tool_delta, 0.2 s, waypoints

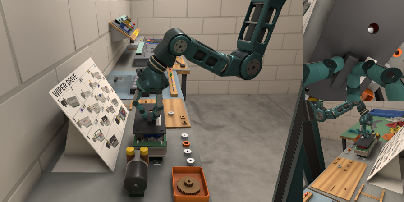R -1 338 679, 0 100 0, 100 0 -2, 7, tips 0 -23 152, 5 3 151, -5 3 152. Base. Camera 1329, -1 39 92, 100 2 0

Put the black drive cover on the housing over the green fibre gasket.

R497501505500500501522t500528484i469482470m534480467 B500500500
